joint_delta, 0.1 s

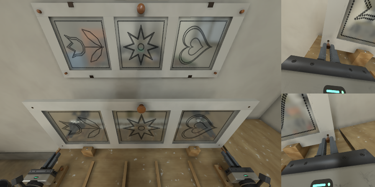R joints -13 30 9 55 -4 46 -147, 408 -492 798, 100 0 0, 0 -100 0, 12. L joints 21 58 -95 58 -87 -74 0, 401 485 796, 100 1 0, 1 -100 0, 12. Torso joints 484. Base. Head 0 32. Camera 129 0 1380, 85 0 -52, 0 -100 0

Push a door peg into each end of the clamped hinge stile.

R521500492485495496502488 L511493503488498514504488 B500500500
